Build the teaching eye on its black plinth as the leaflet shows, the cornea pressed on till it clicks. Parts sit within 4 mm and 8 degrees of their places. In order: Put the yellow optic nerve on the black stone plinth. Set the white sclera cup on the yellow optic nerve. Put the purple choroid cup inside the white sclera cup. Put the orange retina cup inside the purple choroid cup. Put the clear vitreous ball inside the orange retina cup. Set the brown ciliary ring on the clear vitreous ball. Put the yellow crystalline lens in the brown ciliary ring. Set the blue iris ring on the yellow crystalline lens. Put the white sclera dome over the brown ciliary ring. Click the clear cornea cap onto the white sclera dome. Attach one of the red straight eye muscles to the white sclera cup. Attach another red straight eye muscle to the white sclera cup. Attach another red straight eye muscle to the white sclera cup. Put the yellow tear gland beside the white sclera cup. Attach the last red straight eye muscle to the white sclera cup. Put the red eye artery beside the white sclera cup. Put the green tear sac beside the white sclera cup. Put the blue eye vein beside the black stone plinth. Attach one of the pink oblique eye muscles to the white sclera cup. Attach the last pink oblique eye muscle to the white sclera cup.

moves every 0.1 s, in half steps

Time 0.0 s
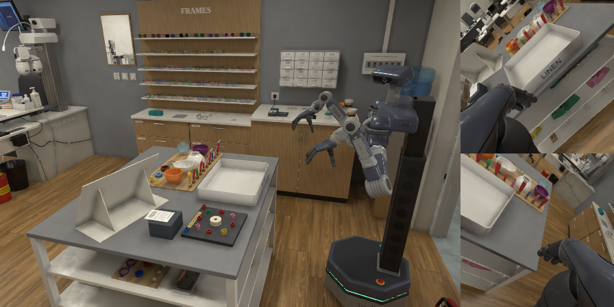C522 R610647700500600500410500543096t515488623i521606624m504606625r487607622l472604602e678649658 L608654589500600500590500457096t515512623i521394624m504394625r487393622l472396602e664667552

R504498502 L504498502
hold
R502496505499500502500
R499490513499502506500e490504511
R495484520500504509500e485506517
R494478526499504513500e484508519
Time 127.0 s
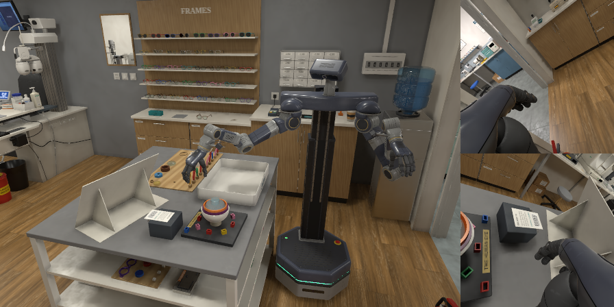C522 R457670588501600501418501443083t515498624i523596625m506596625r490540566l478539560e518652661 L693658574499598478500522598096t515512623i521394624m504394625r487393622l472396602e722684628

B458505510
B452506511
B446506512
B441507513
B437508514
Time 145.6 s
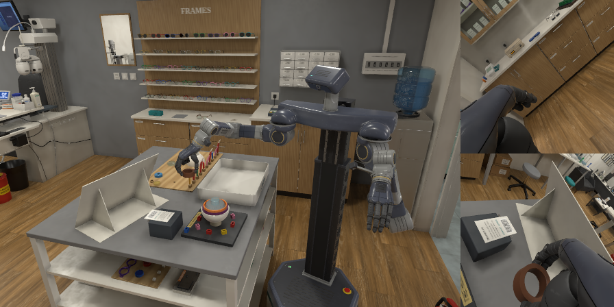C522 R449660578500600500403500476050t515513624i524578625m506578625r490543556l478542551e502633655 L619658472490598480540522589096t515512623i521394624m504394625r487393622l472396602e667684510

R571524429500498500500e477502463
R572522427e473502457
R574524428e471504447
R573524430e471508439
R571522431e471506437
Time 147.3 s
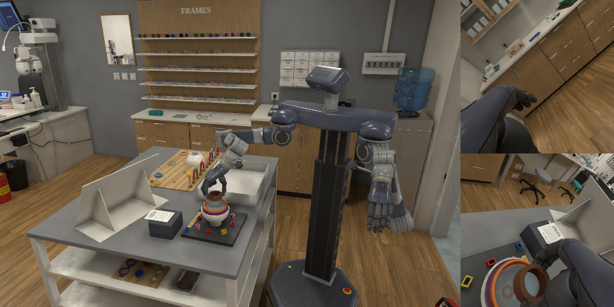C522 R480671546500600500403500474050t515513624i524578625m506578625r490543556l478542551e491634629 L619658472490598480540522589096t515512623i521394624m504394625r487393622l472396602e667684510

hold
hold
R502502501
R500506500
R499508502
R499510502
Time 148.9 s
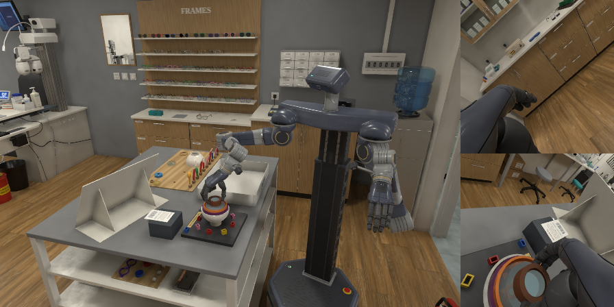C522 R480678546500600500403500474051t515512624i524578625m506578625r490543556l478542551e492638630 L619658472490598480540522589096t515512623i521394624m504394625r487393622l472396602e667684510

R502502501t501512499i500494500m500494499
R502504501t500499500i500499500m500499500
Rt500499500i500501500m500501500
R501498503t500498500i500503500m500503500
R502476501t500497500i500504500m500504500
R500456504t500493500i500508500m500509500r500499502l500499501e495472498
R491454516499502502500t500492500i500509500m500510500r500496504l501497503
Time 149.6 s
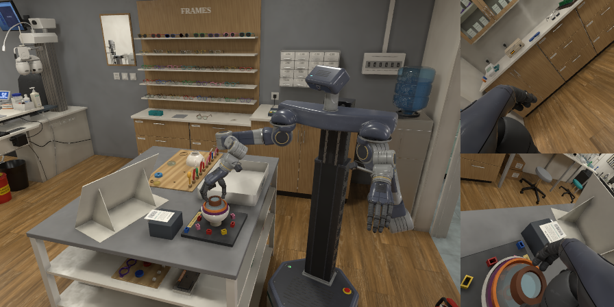C522 R479673546500600500403500474061t515507624i524584625m506583626r490543556l478542551e491636630 L619658472490598480540522589096t515512623i521394624m504394625r487393622l472396602e667684510

R477462531t500496500r500499505l500499504
R461468553500504500500r500499503l500499503
R445470569500508500500r500501505l501499505e520488562
R436472579500508500500e526488564
R434474582500508500500l501500504e530494566
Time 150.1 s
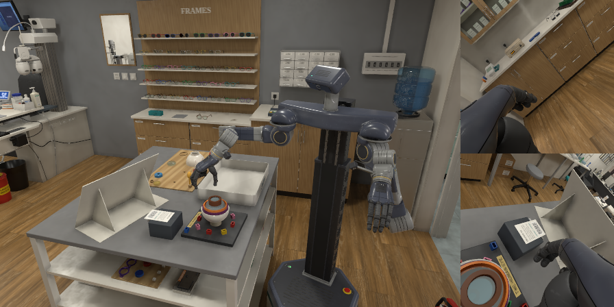C522 R469665559499600500402499479072t515503624i524590625m506591626r490541562l479539557e496632644 L619658472490598480540522589096t515512623i521394624m504394625r487393622l472396602e667684510

R434476582500508500500r500500502l500500502e529498553
R433478582500508500500e529496548
R433480582500508500500r500499501e527496543
R434480582500508500500r500499501e524494535
R435480581502508501500
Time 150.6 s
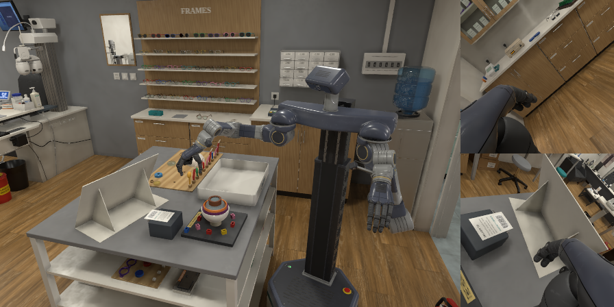C522 R448659583501600500401500487072t515503624i524590625m506591626r490541566l479539560e504631657 L619658472490598480540522589096t515512623i521394624m504394625r487393622l472396602e667684510

R440482576501508503500
R452486562499506502500
R467490544
R484494521500502500500e503492503
hold
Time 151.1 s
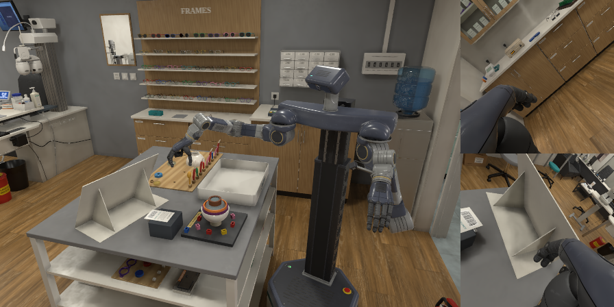C522 R436656598500600500400500491072t515503624i524590625m506591626r490540566l479539560e507631661 L619658472490598480540522589096t515512623i521394624m504394625r487393622l472396602e667684510

hold
hold
R504498502
hold
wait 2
R504498500
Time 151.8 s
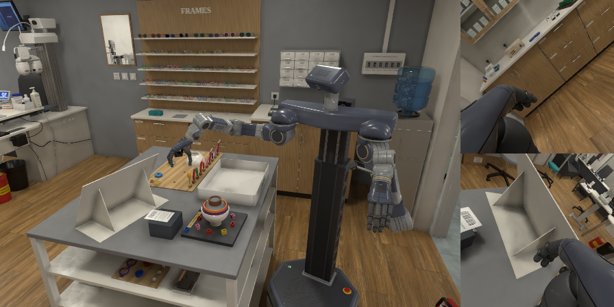C522 R436656598500600500400500492072t515503624i524590625m506591626r490540566l479539560e507630661 L619658472490598480540522589096t515512623i521394624m504394625r487393622l472396602e667684511

hold
hold
hold
B501497500
B504491499
B506486498
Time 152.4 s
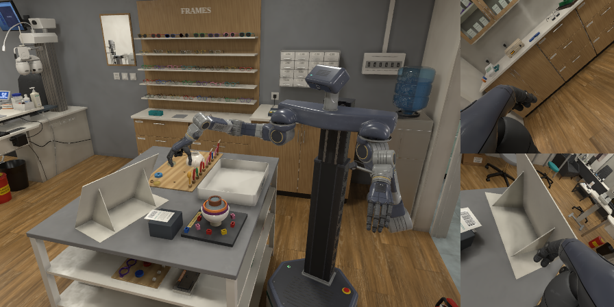C522 R436655598500600500400500492072t515503624i524590625m506591626r490540566l479539560e505630661 L618658472490598480540522589096t515512623i521394624m504394625r487393622l472396602e665684511

R495502502500500500500 B505489499
hold
hold
hold
hold
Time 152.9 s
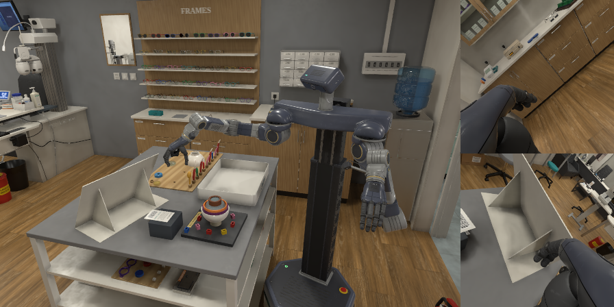C522 R432655599500600500400500492072t515503624i524590625m506591626r490540566l479539560e502630662 L614658473490598480541522589096t515512623i521394624m504394625r487393622l472396602e662684512

hold
R497504503
hold
hold
hold
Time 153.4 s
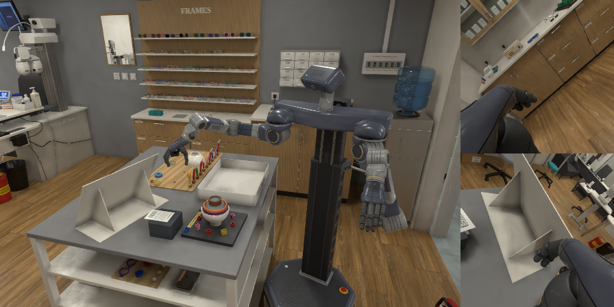C522 R432656599500600500400500492072t515503624i524590625m506591626r490540566l479539560e502630662 L614658473490598480541522589096t515512623i521394624m504394625r487393622l472396602e662684512

hold
R502502501 L502504501
R502514501e498516499 L502516501e500516500
R502530501e498532499 L502530501e500530496
R502542501e498542499 L502542501e500542500
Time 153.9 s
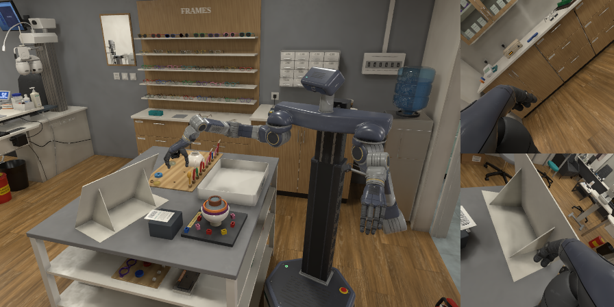C522 R432660599500600500400500492072t515503624i524590625m506591626r490540566l479539560e502634662 L614662473490598480541522589096t515512623i521394624m504394625r487393622l472396602e662687512

R503548499e500548500 L502552501e498550514
R504548502e500548500 L504550502e498550514
R504542502e500542500 L504542502e498542504
R502536501e498538499 L503536499e500538496
R502536501e498538499 L503538499e501538498
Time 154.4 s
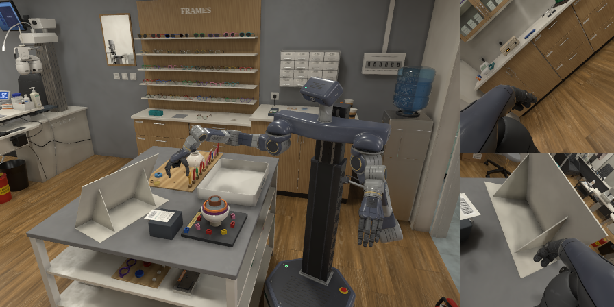C522 R432672599500600500400500492072t515503624i524590625m506591626r490540566l479539560e502646662 L614674473490598480541522589096t515512623i521394624m504394625r487393622l472396602e662700514

R502538501e498540499 L502540501e500540500
R504538502e500540500 L504540502e500540500
R504538502e498540499 L504538502e501540498
R502530501e498536499 L502532501e500534489
R503518499e496524498 L502520501e500520480
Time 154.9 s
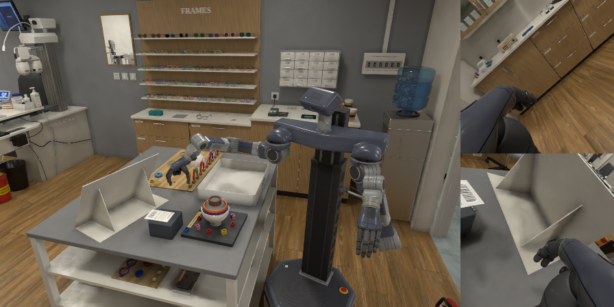C522 R432683599500600500400500492072t515503624i524590625m506591626r490540566l479539560e502657662 L614685473490598480541522589096t515512623i521394624m504394625r487393622l472396602e662711513

hold
hold
hold
hold
hold
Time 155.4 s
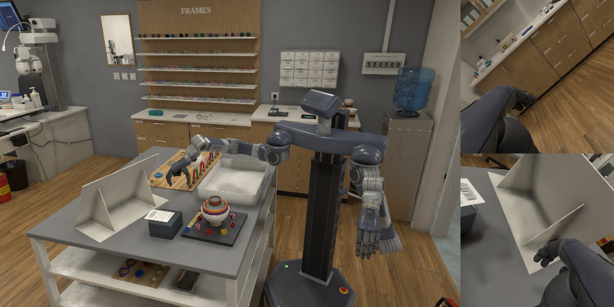C522 R432684599500600500400500492072t515503624i524590625m506591626r490540566l479539560e502658662 L614686473490598480541522589096t515512623i521394624m504394625r487393622l472396602e662711511

R518500504t500505500i500495500m500495500
R530500507
R518498519498502499500t500501500i500499500m500499500
R493500530496504498500t500506500i500497500m500497499r500500499
R467508544496504498500t500501500i500499500m500499500r500500501
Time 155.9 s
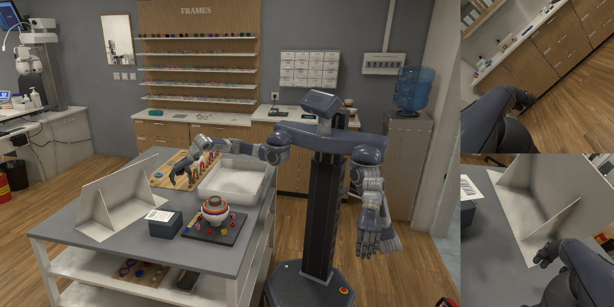C522 R434684603500600499400500493064t515507624i524587625m506587625r490540566l479539560e505660665 L614686473490598480541522589096t515512623i521394624m504394625r487393622l472396602e662711512

R446512557496506500500t500507500i500496500m500496500r500500499l500500499e506508505
R437516568496506500500t500499500i500501500m500500501r500500501l501500500e506506505
R436520574497506501500i500501500e502508501
R440524576499508502500i500501500m500501500l500500501e499510497
R442524577501508503500e496510494
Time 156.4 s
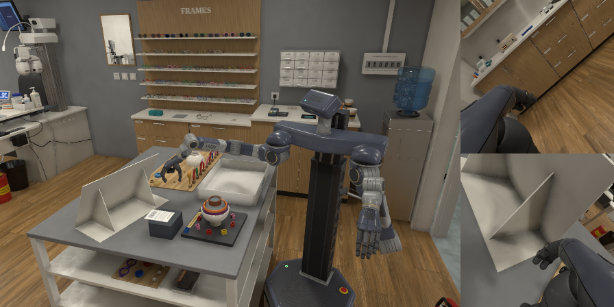C522 R418689621501600496400501499061t515509624i524585625m506585626r490540566l479539560e506662665 L614686473490598480541522589096t515512623i521394624m504394625r487393622l472396602e662712512

R443526578501508503500e493504492
R446530577502508501500
R446532577504508502500
R445532574505508502500
R443530569505506502500
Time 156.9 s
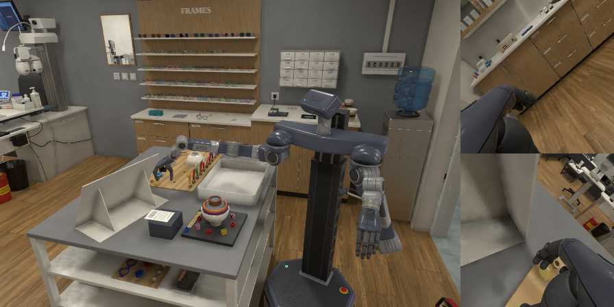C522 R402698642500600498400500507061t515509624i524585625m506585626r490540567l478539560e502663661 L614686473490598480541522589096t515512623i521394624m504394625r487393622l472396602e662712512

R439524558504506502500
R445516539
R457506518504502502500
R477498507
hold
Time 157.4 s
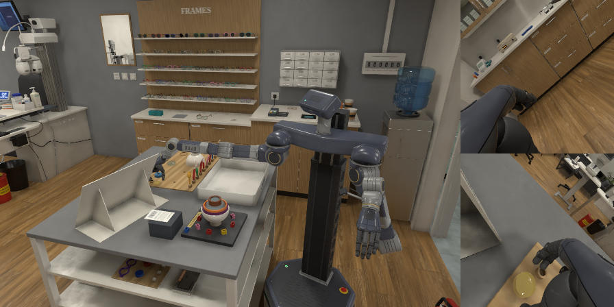C522 R389703652501600500400501510061t515509624i524585625m506585626r490540567l478539560e492659648 L614686473490598480541522589096t515512623i521394624m504394625r487393622l472396602e662712512

hold
hold
hold
hold
R502498496
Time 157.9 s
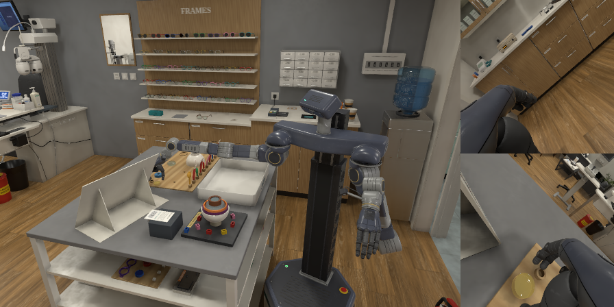C522 R389702652500600500400500510061t515509624i524585625m506585626r490540567l478539560e492659648 L614686473490598480541522589096t515512623i521394624m504394625r487393622l472396602e662712512

hold
hold
hold
R503510499t500505500i500495500m500495500
R505522498
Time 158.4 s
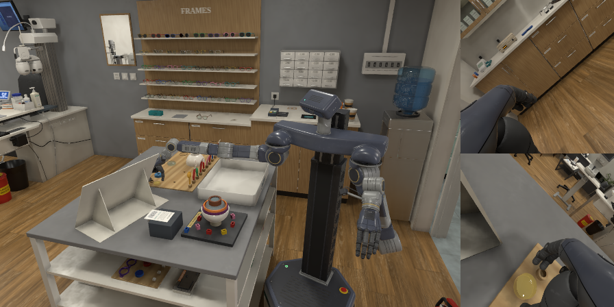C522 R389704651500600500400500510057t515511624i524583625m506583626r490540567l478539560e492659647 L614686473490598480541522589096t515512623i521394624m504394625r487393622l472396602e662712512

R505526498498500499500t500505500i500495500m500495500
R504520500t500504500i500495500m500495500
R504512500t500504500i500495500m500495500
Rt500504500i500495500m500495500
Rt500504500i500495500m500495500
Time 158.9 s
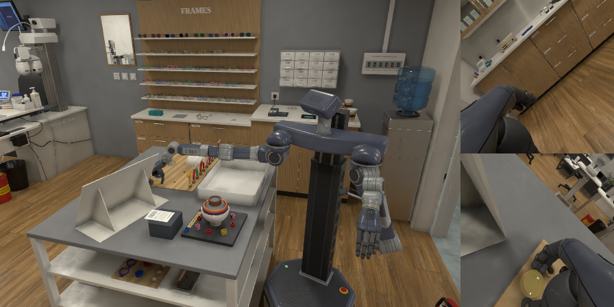C522 R389708651500600500400500510043t515517624i524575625m507575625r490540567l478539560e493662648 L614686473490598480541522589096t515512623i521394624m504394625r487393622l472396602e662712512

Rt500504500i500495500m500495500
Rt500504500i500495500m500495500
Rt500504500i500495500m500495500
Rt500505500i500495500m500495500
Rt500502500i500499500m500499500
Rt500508499i499497499m500497499r500500498l501500498
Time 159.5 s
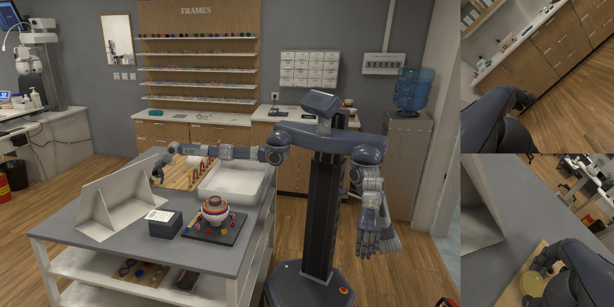C522 R389708651500600500400500510035t515520625i524569626m507570626r490540567l478539560e493662648 L614686473490598480541522589096t515512623i521394624m504394625r487393622l472396602e662712512

Rt501514497i499495498m499495498r500500497l501500497
Rt501516496i499493498m499493497
Rt501516496i499492498m499492497r500500497l501500497
R502498501t501515497m500492498r500500497
Rr500500497l501500497
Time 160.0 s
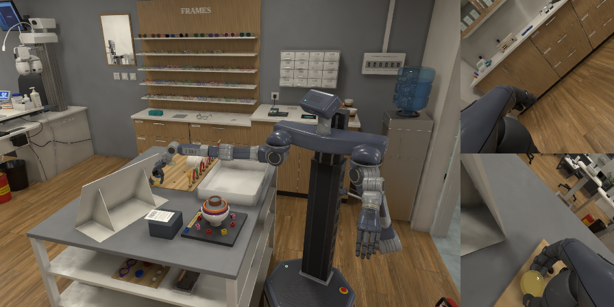C522 R389708651500600500400500510033t515522624i524569625m506570625r490540562l479539556e493662648 L614686473490598480541522589096t515512623i521394624m504394625r487393622l472396602e662712512

R502488501r500500497
R504470500r500500497l500500498
R514460493e510484522
R533464484498498499500r500501498l500501498
R555472481497496497500
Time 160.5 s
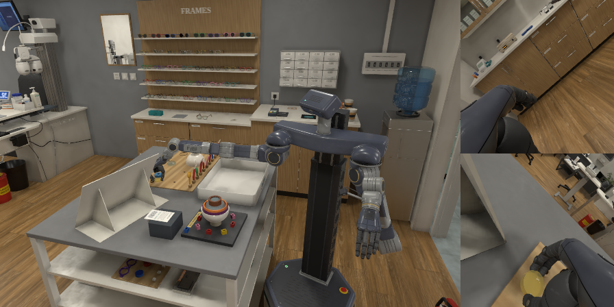C522 R392702649500600500400501509033t515522624i524569625m506570625r491540559l479539553e495660653 L614686473490598480541522589096t515512623i521394624m504394625r487393622l472396602e662712512

R573476480499498497500
R575482483500500500500r499501498l500501499
R563484491501502503500
R541488496e529502528
R518494499500502500500r500502499l500501500
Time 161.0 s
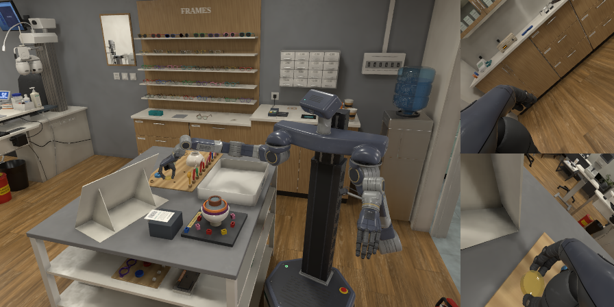C522 R407697646500600500400500509033t515522624i524569625m506570625r490541556l479541551e507664666 L614686473490598480541522589096t515512623i521394624m504394625r487393622l472396602e662711512

hold
hold
hold
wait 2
R504496502
hold
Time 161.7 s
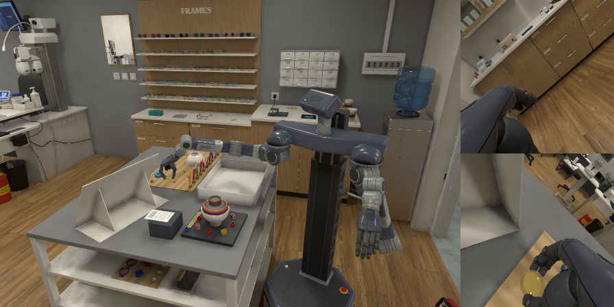C522 R409697646500600500400500510033t515522624i524569625m506570625r490543556l478542551e508664667 L614686473490598480541522589096t515512623i521394624m504394625r487393622l472396602e662712512

R502496501
hold
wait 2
R504492502 L502494501
R504482502e500484500 L502482501e499484497
R502470501e500470500 L503472499e499472502
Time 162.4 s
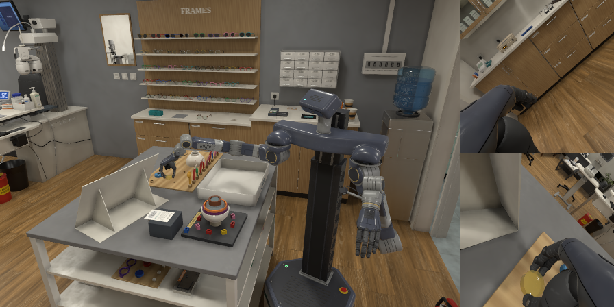C522 R408695646500600500400500510033t515522624i524569625m506570625r490543556l478542551e508662667 L614684473490598480541522589096t515512623i521394624m504394625r487393622l472396602e662710511

R502460501e500462500 L504462500e502462501
R504452502e498458499 L504454502e501454492
R503446499e498454499 L504448500e499448487
R503452499e498458499 L503454499e499454493
R503458499e498460499 L502460501e498460499
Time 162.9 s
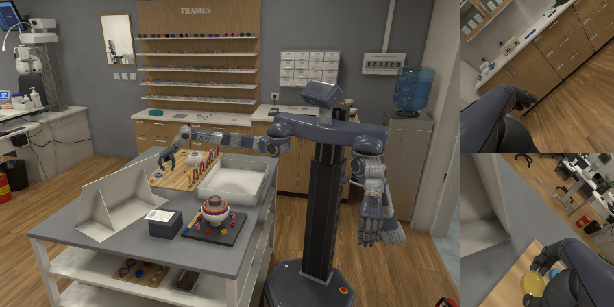C522 R408683646500600500400500510033t515522624i524569625m506570625r490543556l478542551e507651667 L614672473490598480541522589096t515512623i521394624m504394625r487393622l472396602e662698509

R502458501e500462500 L502460501e498460499
R502460501e500462500 L504460502e499462502
R504460502e500460500 L504460502e499460502
R504456502e500460500 L504458502e500458500
R504454502e500458500 L502458501e501458498
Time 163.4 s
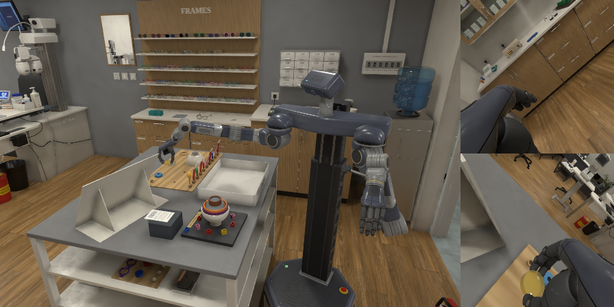C522 R408672646500600500400500510033t515522624i524569625m506570625r490543556l478542551e507640667 L614661473490598480541522589096t515512623i521394624m504394625r487393622l472396602e662687509

R503460499e500460500 L503462499e501462503
R503460499e500462500 L503462499e501462503
R503460499e500462500 L504460502e499462502
R502456501e500460500 L504458502e500460500
R504456502e500460500 L504460502e500460500
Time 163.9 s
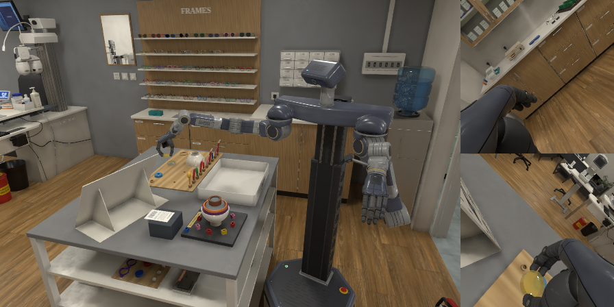C522 R408661646500600500400500510033t515522624i524569625m506570625r490543556l478542551e507628667 L614650473490598480541522589096t515512623i521394624m504394625r487393622l472396602e662675509

R504458502e500460500 L503462499e499462502
R504460502e500460500 L503462499e499462502
R502462501e500462500 L502462501e501462503
R503466499e500464500 L504468502e501468512
R504478500e500474500 L504478502e500480515
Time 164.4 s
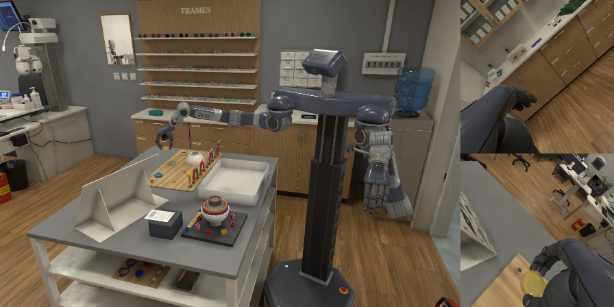C522 R408651646500600500400500510033t515522624i524569625m506570625r490543556l478542551e507618667 L614640473490598480541522589096t515512623i521394624m504394625r487393622l472396602e662665511

R504488502
hold
hold
hold
hold
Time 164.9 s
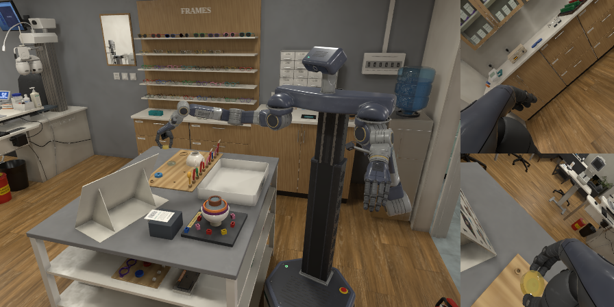C522 R408650646500600500400500510033t515522624i524569625m506570625r490543556l478542551e508616667 L614639473490598480541522589096t515512623i521394624m504394625r487393622l472396602e662664512

R517500481500498500500
R533506460500496500500
R547512440500494500500
R558514425500492500500e517518510
R562514420500492500500e516514509
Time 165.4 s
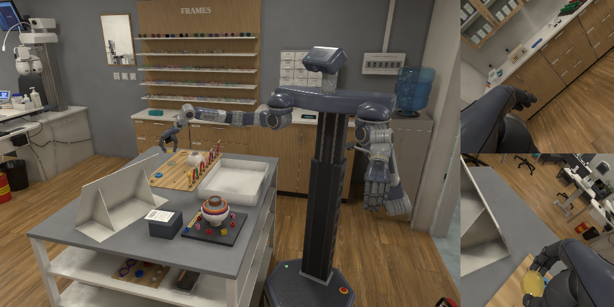C522 R417652634500600500400500505033t515522624i524569625m506570625r490543556l478542551e511620669 L614639473490598480541522589096t515512623i521394624m504394625r487393622l472396602e662664512

R563514418498492499500e511514505
R563514418498492499500
R561514418500490500500
R562516416500490500500e494518489
R562516416498492499500e490512487
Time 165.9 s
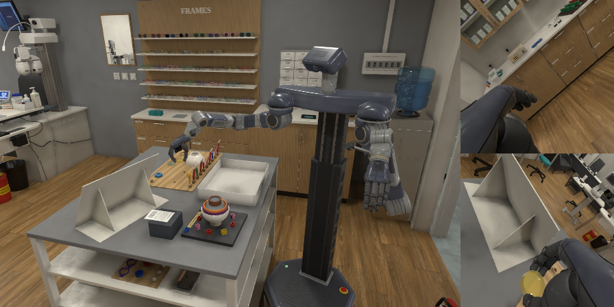C522 R434657611499600500400499497033t515522624i524569625m506570625r490543556l478542551e512625668 L614639473490598480541522589096t515512623i521394624m504394625r487393622l472396602e662664512

R563514418499492497500e484510482
R563514418501492498500e480510480
R563516418500492500500e477514472
R561514418500490500500e473514466
R561516418500490500500e469510462
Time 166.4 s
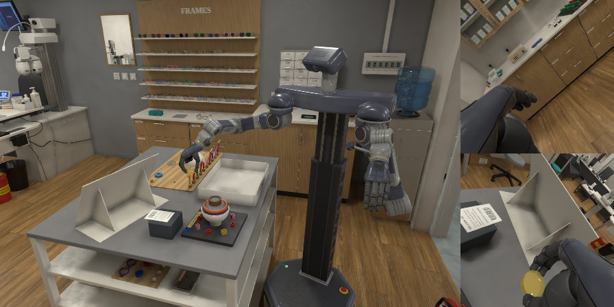C522 R450662588500600500401500489033t515522624i524569625m506570625r490543556l478542551e507629662 L614639473490598480541522589096t515512623i521394624m504394625r487393622l472396602e662664512

R561516418500492500500e466508459
R561514418498492499500e466510450
R563514418498492499500e464510442
R563516418501490498500e464512434
R560516420500490500500e466510428
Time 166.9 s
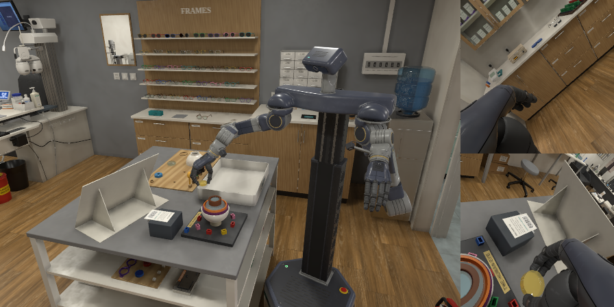C522 R467666565500600500402500481033t515522624i524569625m506570625r490543556l478542551e498631647 L614639473490598480541522589096t515512623i521394624m504394625r487393622l472396602e662664511

R559516421500492500500e469510427
R557514427500492500500e474510425
R545510443500494500500e482508437
R531506461500496500500e489504456
R517502481e495502476
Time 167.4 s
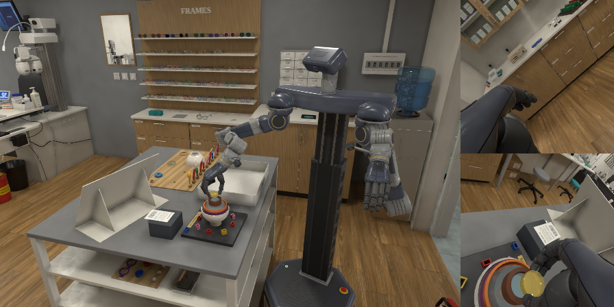C522 R479670547500600500403500475033t515522624i524569625m506570625r490543556l478542551e492634630 L614639473490598480541522589096t515512623i521394624m504394625r487393622l472396602e662664512

R506500496e499500493
hold
hold
hold
hold
R502500501
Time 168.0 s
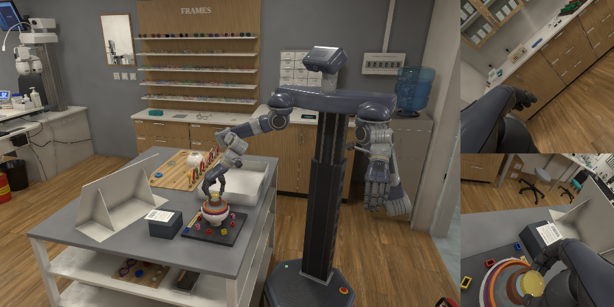C522 R480670546500600500403500475033t515522624i524569625m506570625r490543556l478542551e492634630 L614639473490598480541522589096t515512623i521394624m504394625r487393622l472396602e662664512

R500500500
hold
hold
hold
R502502501
R502506501501500503500
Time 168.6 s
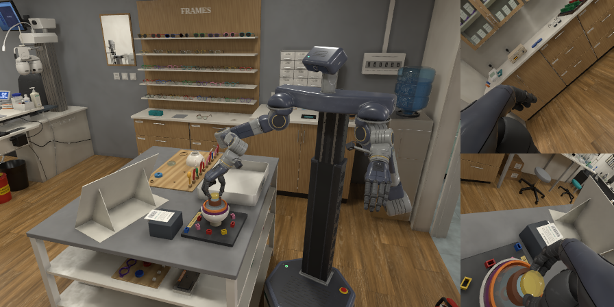C522 R480671546500600500403500475033t515522624i524569625m506570625r490543556l478542551e492634629 L614639473490598480541522589096t515512623i521394624m504394625r487393622l472396602e662664512

R502508501
R503510499
R502510501
R502510501
R502498501
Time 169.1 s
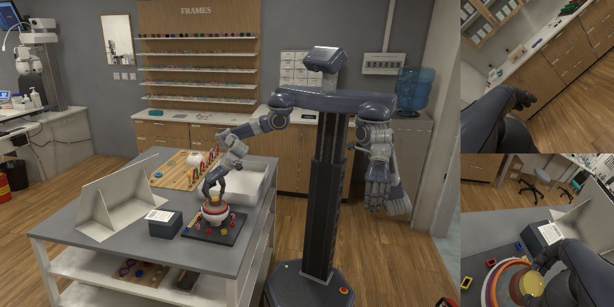C522 R480673546499600500403499475033t515522624i524569625m506570625r490543556l478542551e492635629 L614639473490598480541522589096t515512623i521394624m504394625r487393622l472396602e662664512

R501498503
hold
hold
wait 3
Lr500502500
Li501500500m501500500r500520501l501508504
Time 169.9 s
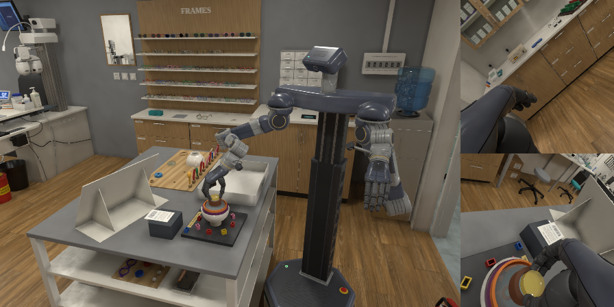C522 R480673546499600501403499475033t515522624i524569625m506570625r490543556l478542551e492635629 L614639473490598480541522589096t515512623i521394624m504394625r487394622l472396602e662664512

Li502500500r501552487l503537506
Li502500500m502500500r502562457l507561486
Lr502542447l506553460
Lr502514461l505527456
Lr501501487l501504474
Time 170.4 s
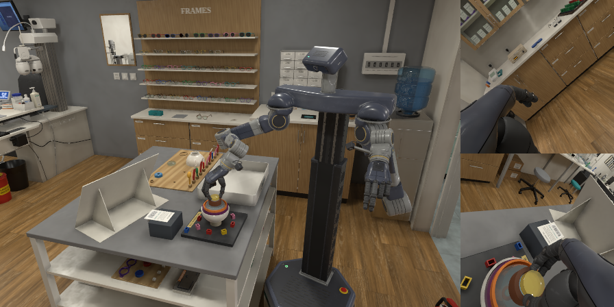C522 R480673546499600501403499475033t515522624i524569625m506570625r490543556l478542551e492635629 L614639473490598480541522589096t515512623i523394624m506394625r490460571l479462572e662664512

Lr500500498l500500491
Rt500512498i499495499m500494498 L503500499t500496501i501507501m500504500r500500497l500499494
R502500501t500504500i500498500m500498500 L511506485500498500500t500488501i501515501m500512500l500500496
Rt500499500i500501500m500501500 L522512466503494499500m500512500
Rt500498500i500502500m500502500 L533518447504492500500t500492500i500504500m500511500
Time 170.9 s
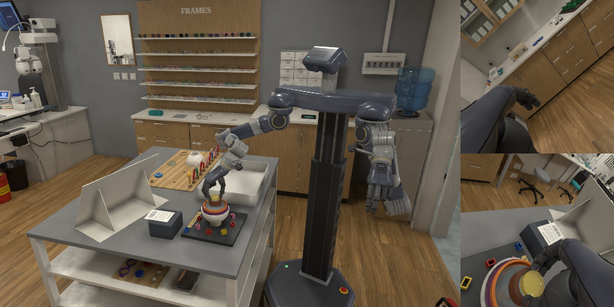C522 R480673546499600500403499475035t515520625i524570625m506570626r490543556l478542551e492635629 L616640469491598481539521590081t515502624i524408625m506404625r490460566l479461560e663665513

R502496501t500497500i500503500m500503500 L540522435504490500500t500495500i500502500m500505500
R502478501t500496500i500504500m500505500 L545524428505490498500t500495501i500503500m500501500
R504458502500498500500t500492500i500509500m500510500r500498504l500499501 L546526426505490498500t500488501i499507500m500504500r500499498l500499498
R511446505499490502500t500494500i500508500r500499504l501498505 L545526424505488498500t500496500i500501500m500502500r500499500l500500499
R519444506498482504500i500506500m500505500r500498507l500499504e491474511 L544526426503488497500t500502499i500498500m500501500r500500501l501500500
